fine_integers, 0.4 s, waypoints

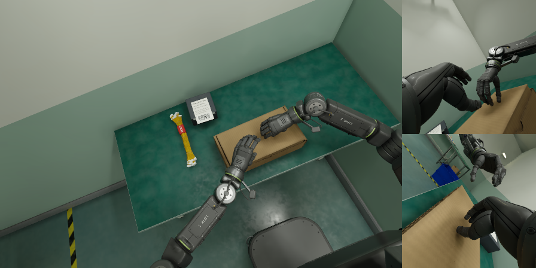R 543 -26 119, 15 31 -94, -7 95 30, 21, tips 21 22 105, 17 56 106, 3 56 105, -10 56 102, -23 58 92. L 493 61 198, 40 -69 -61, -53 37 -77, 48, tips 13 -9 104, 17 -70 105, 4 -69 105, -11 -71 103, -23 -72 92. Base. Camera 258 233 1002, 41 -1 -91, -35 -93 -14
54256,-2550,11931,-754,29450,4618,2147,2054,2189,10467,1723,5598,10580,314,5593,10496,-1018,5556,10228,-2329,5814,9189,49261,6138,19793,-10591,25045,-13384,4813,1295,-885,10437,1737,-6973,10522,362,-6943,10538,-1097,-7088,10251,-2293,-7191,9156,0,0,0

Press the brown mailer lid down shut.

53556,-2503,11146,-707,29483,4689,2283,1765,2102,10576,1720,5592,10581,318,5508,10473,-1017,5571,10233,-2315,5875,9187,57203,14907,19365,-11647,24947,-14379,4803,1228,-909,10432,1743,-7051,10526,364,-6924,10541,-1100,-7069,10250,-2357,-7249,9170,-28,-57,3
